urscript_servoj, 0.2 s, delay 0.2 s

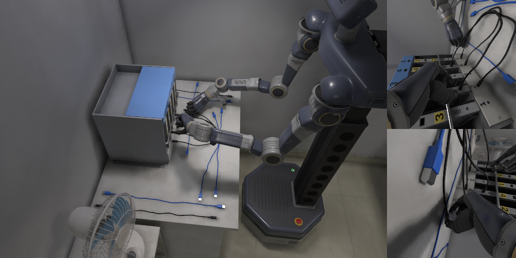R joints 2 18 10 57 62 -40 -147, 627 -187 17, 79 -17 -59, 23 97 2, 8, tips 15 30 124, 16 63 125, 6 43 75, -10 41 66, -21 39 60. L joints 1 30 -4 70 48 -61 -114, 638 71 149, 72 -7 -69, 5 100 -5, 9, tips 15 -29 124, 15 -64 125, 6 -43 74, -10 -40 66, -22 -39 59. Torso joints 630. Base. Camera 437 957 1234, 9 -63 -77, -99 -12 -2
servoj([0.0307, 0.3151, 0.1762, 0.9945, 1.0895, -0.6922, -2.5594]) # right
rq_move(233) # right
set_thumb([0.015, 0.030, 0.124]) # right
set_index([0.016, 0.063, 0.125]) # right
set_middle([0.006, 0.043, 0.075]) # right
set_ring([-0.010, 0.041, 0.066]) # right
set_little([-0.021, 0.039, 0.060]) # right
servoj([0.0170, 0.5182, -0.0659, 1.2181, 0.8382, -1.0712, -1.9905]) # left
rq_move(230) # left
set_thumb([0.015, -0.029, 0.124]) # left
set_index([0.015, -0.064, 0.125]) # left
set_middle([0.006, -0.043, 0.074]) # left
set_ring([-0.010, -0.040, 0.066]) # left
set_little([-0.022, -0.039, 0.059]) # left
set_torso([0.630])
set_base([0.000, 0.000, 0.0000])

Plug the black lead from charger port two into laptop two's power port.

servoj([0.0002, 0.3199, 0.1636, 0.9881, 1.0817, -0.6571, -2.5321]) # right
rq_move(232) # right
set_thumb([0.015, 0.031, 0.124]) # right
set_index([0.015, 0.063, 0.126]) # right
rq_move(229) # left
set_thumb([0.015, -0.030, 0.124]) # left
set_ring([-0.010, -0.040, 0.065]) # left
set_little([-0.021, -0.039, 0.059]) # left
